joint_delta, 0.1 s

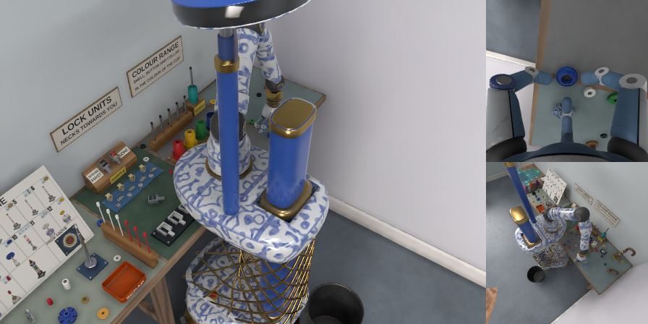R joints 66 50 -15 115 37 19 -99, 138 -396 25, 0 0 -100, 98 -22 0, 48, tips 0 -32 133, 28 16 133, -27 16 133. Torso joints 584. Base. Camera -625 876 1376, 40 -56 -72, -81 -58 0

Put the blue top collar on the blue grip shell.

R512517514495505484494499t500500500i500500500m500500500 B500500500
